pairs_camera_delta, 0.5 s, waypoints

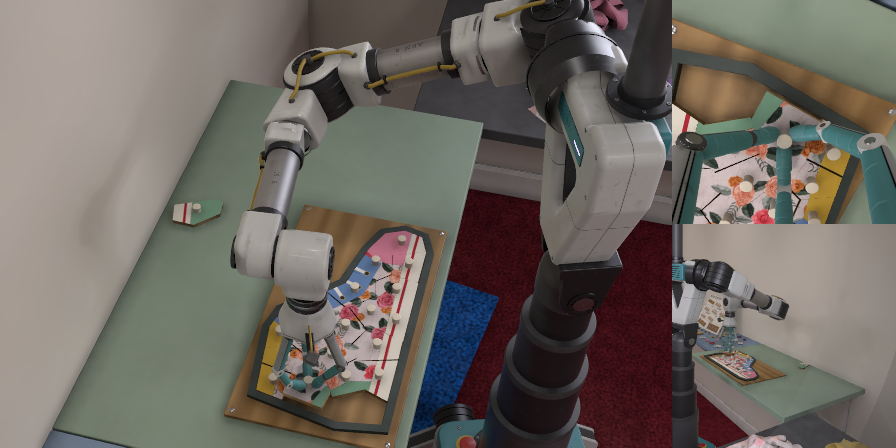R -44 247 1640, -1 68 73, -91 -31 27, 10, tips 0 -11 199, 10 6 199, -9 5 200. Base. Camera 1420, 1 -68 -73

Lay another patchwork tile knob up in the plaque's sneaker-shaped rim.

position x=+0 y=+3 z=+3 rotation rx=-0.3 ry=-0.1 rz=+0.1 grip=-10 thumb thumb_x=+0 thumb_y=+5 thumb_z=-2 index index_x=-7 index_y=-4 index_z=-2 middle middle_x=+7 middle_y=-4 middle_z=-3 | base forward=+0 left=+0 turn_left=+0.0
